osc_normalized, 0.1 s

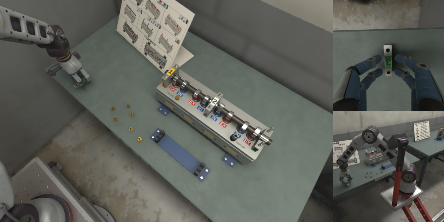R 681 392 916, 0 0 -100, 0 100 0, 28, tips 18 -22 146, 18 22 146, -18 22 146, -18 -22 146. Base. Camera 558 -249 1639, 32 28 -91, 65 -76 -1

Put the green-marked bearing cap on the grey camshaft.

[0.000, 0.002, -0.021, 0.000, 0.000, 0.000, 0.66, 0.000, 0.010, 0.000, 0.000, -0.009, 0.000, 0.000, -0.009, 0.000, 0.000, 0.009, 0.000, 0.000, 0.000, 0.000]
